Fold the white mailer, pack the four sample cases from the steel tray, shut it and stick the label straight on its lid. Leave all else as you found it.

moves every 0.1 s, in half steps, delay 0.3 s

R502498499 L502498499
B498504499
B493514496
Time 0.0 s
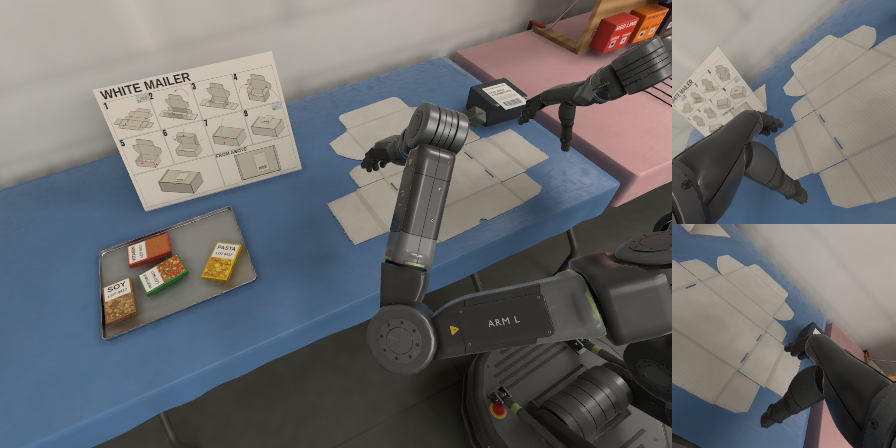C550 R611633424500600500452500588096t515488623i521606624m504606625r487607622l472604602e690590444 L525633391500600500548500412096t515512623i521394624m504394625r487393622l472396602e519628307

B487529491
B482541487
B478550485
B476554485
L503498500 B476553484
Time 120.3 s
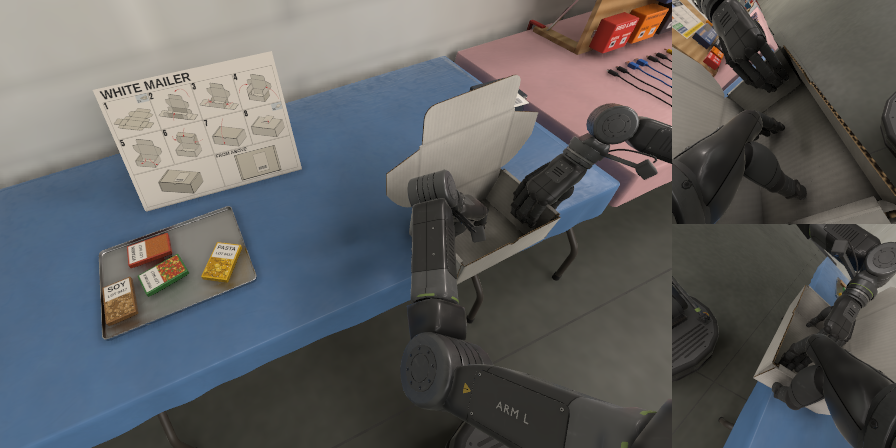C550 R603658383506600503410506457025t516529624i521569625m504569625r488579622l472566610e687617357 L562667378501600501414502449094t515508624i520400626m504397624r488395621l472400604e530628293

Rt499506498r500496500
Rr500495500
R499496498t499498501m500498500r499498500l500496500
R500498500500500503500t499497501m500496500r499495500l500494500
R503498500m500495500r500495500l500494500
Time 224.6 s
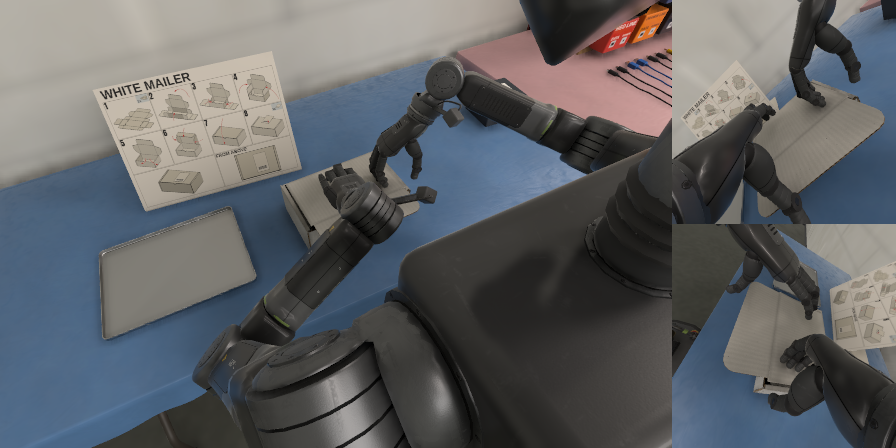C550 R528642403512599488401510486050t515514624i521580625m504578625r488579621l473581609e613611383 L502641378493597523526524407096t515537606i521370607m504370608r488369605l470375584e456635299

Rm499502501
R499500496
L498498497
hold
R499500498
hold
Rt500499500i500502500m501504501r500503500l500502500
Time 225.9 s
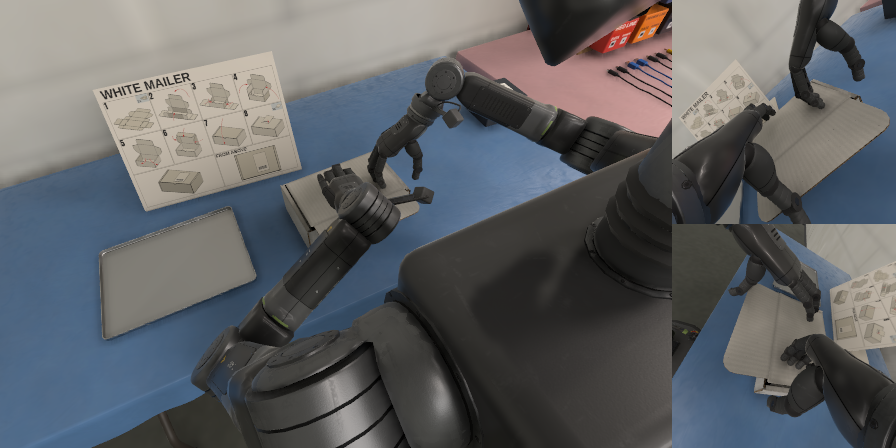C550 R528642402512599488401510486064t515508625i521586625m504587625r488587622l472590609e613612382 L501643380494597523526524407096t515537606i521370607m504370608r488369605l470375584e455635298

R483458525502494503500m500494501 L498502501
R460472557509486508500m500490502 Lt500499501
R441488588512482513500m500490502
R429498602513478515500
R414506589516478515500m500498500 L499500498
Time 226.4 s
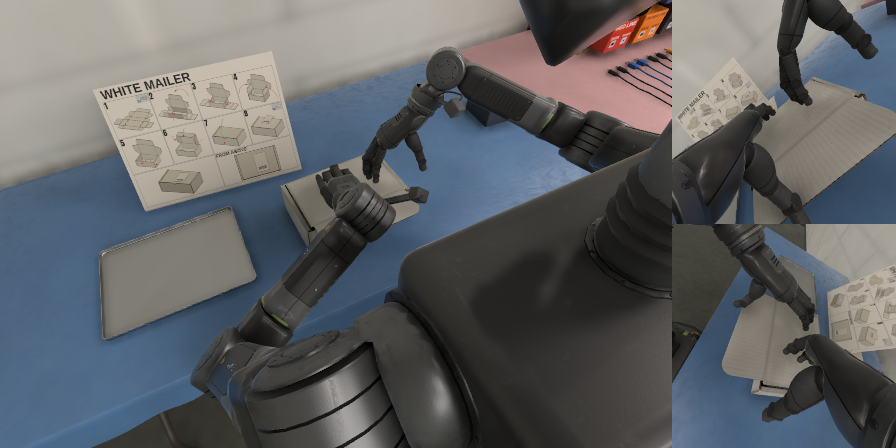C550 R527636404511599489402510485096t515494625i521600625m504609624r488600622l473599605e611609384 L500645382494597523526524407096t515537605i521370607m504370608r488369605l470375584e455635298

R400512559517480513500
R387518526519484509500
R380522506518484507500 Lt500499501
R398534496516488505500
R426546495512492503500
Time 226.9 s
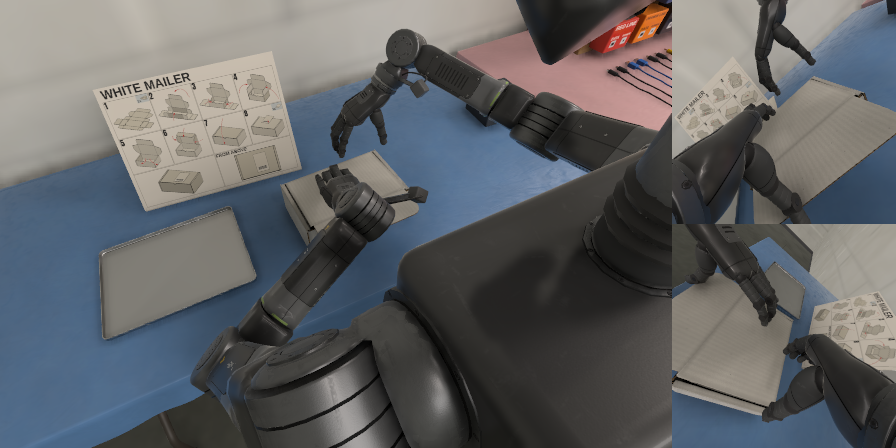C550 R506637426500600500405500468091t515494625i521600625m504599626r488600622l473600605e586602388 L500646382494597523526524407096t515537606i521370607m504370608r488369605l470375584e455635298

R464554495507496502500 Lt499499501
R488554494
R504544492
R506528488
R506512491
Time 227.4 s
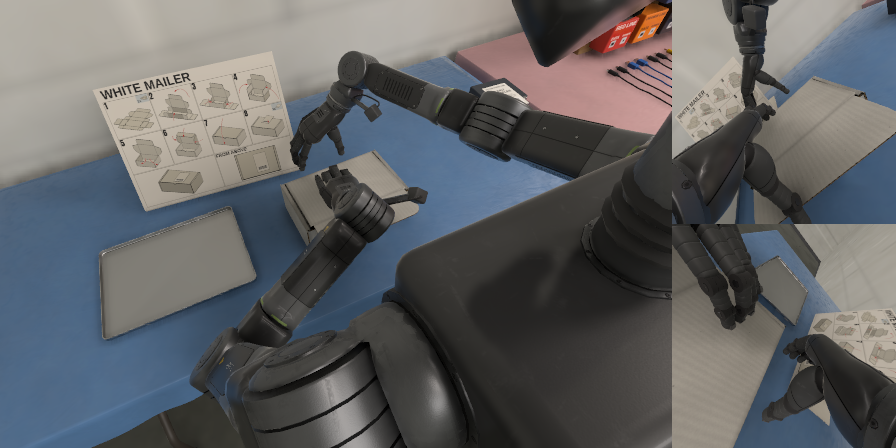C550 R484647426496599511409501459091t515494625i521600625m504599625r488600622l473600605e563597383 L499646382494597523526524407096t516536606i521370607m504370608r488369605l470375584e455635298

hold
hold
hold
hold
hold
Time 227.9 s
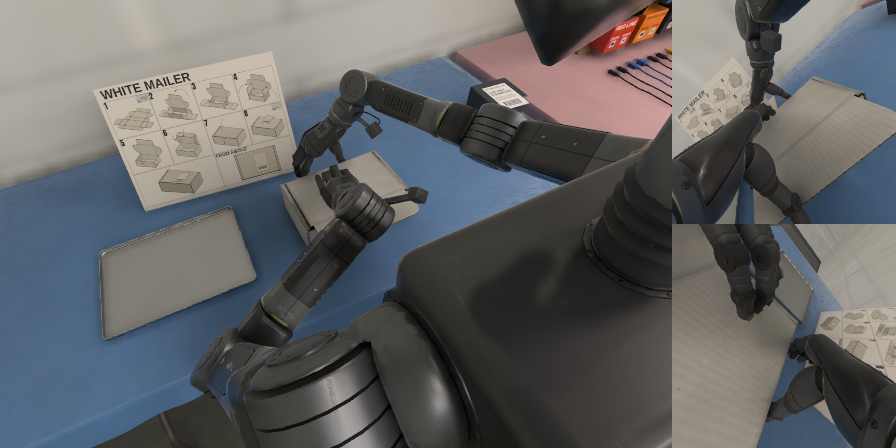C550 R484654425495599511409500459091t515494625i521600625m504599625r488600622l473600605e565602382 L500646382494597523526524407096t515536606i521370607m504370608r488369605l470375584e455635298

R503496500 L503498500t499500500
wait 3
L502502499508500501500i500505504m500504504r500506505l501504505
L502504496515500504500t501500500i500505505r500507505
L502508493516500505500i500505504m500505504
L504508495516500505500t500497502i500501500m500500499r500504503l501503503
L502510496515502504500t500495504i500501500m500499499
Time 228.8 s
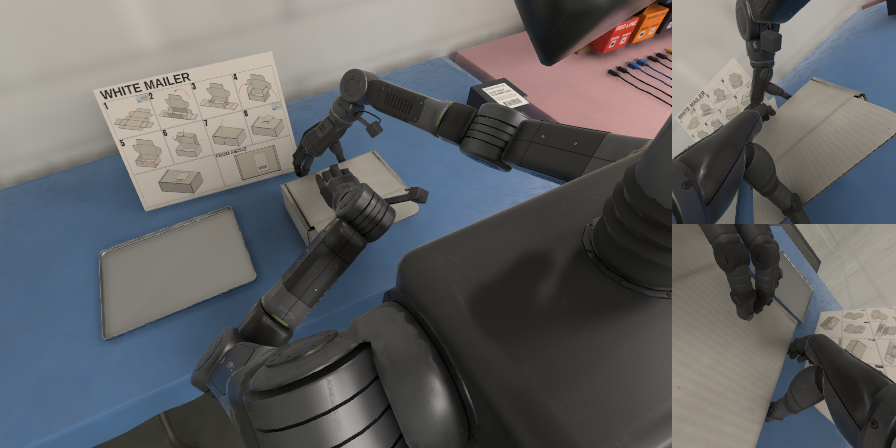C550 R485654425495599511409500459091t515494625i521600625m504599625r488600622l473600605e565601382 L500646383493597525526526407096t515536606i521371608m504371609r488370606l470376585e455635297

L502510496515502504500t500494505i500501501m500500499r500502502l501502502
L500508497i500501501m500501501r500502501
Lt500495503i500502501m500502501r500502501l500501502
Lm500501501
Lt500496503r500501501l500501501
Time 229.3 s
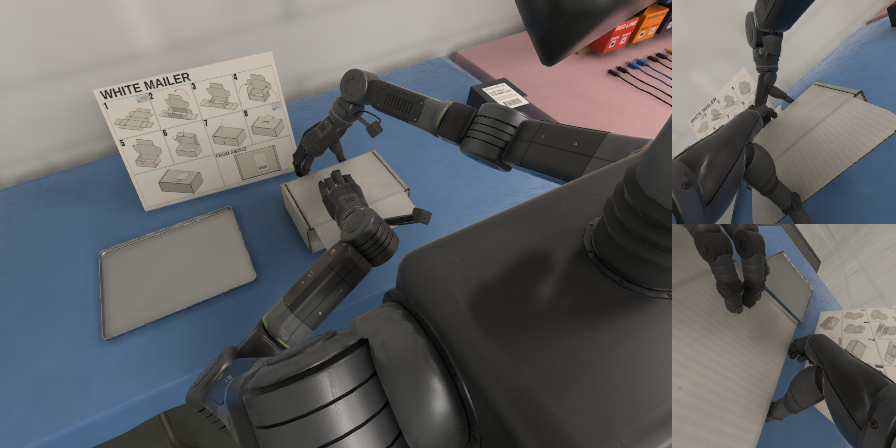C550 R485654425496599511409500459091t515494625i521599625m504599625r488600622l473600605e565601382 L500648382490592538524539411096t515534608i521376612m504373611r488377611l471381591e455637291

L500500500
Ri501500500
hold
L498496504504500502500
L496492505507500502500
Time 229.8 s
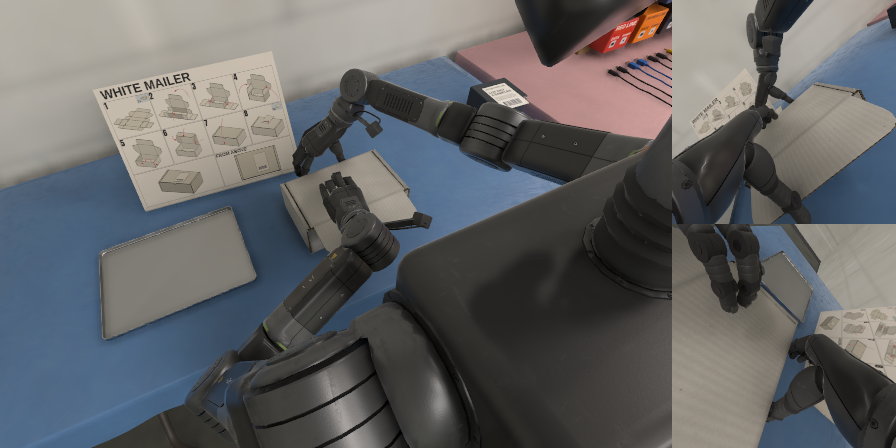C550 R484654425496599511409500459091t515494625i520599625m504599625r488600622l473600605e564601382 L500648382489591539524540412096t516532611i521378613m504375612r488379613l472383593e455637290

Ri502500500 L495490506510498503500
L494490509510500503500
L494488512510500503500
L491484514508500501500
L489482516508500501500e490490510
Rt502501500i504500500 L489480518507500502500
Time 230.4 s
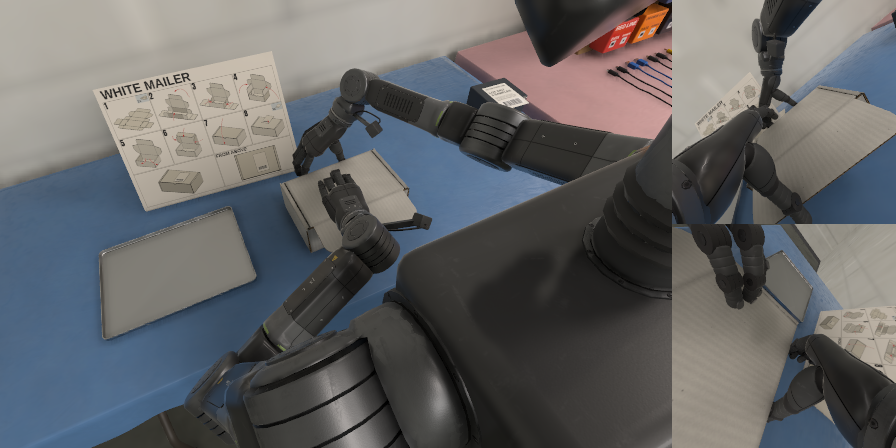C550 R484654425496599511408500460090t515494625i520599625m504599625r488600622l473600605e564601382 L499647383488589543524545414096t516534609i521378613m504375612r488379613l472383593e454637289

Rt503501500 L487480519507500502500
Rt504500499 L487480522507498502500
Rt504499499i505501500 L490486520t498494504i500501501m500501501r500501501l500501500
L490484517504500502500t499494503i500502501m500502501
L490486517t499494504i500502502
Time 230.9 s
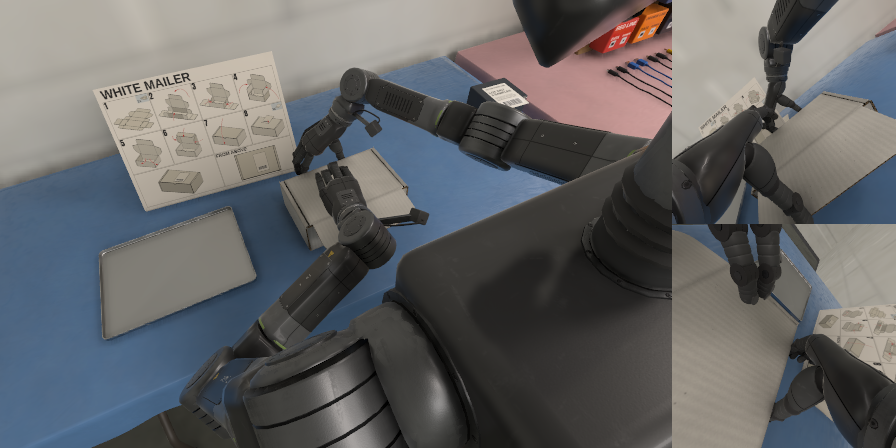C550 R484653426496599511408500460089t513495625i519599625m504599625r488600622l473600605e564601382 L498643386487587547523549416096t517534609i521378613m504375612r488379613l472383593e453636291

Rt501499500 L490488517t500493504i500502501m500502501
Rt500499500 L493490518t500494504i500502501l499498498
L493490518t500493504i500503501m500502501r500501500
Rt499499501i500500501 L492492516t500494503i500503501m500502501l499498498
Rt499500501 L493492515500500500500t500494503i500503502m500502502r500501501l499498499
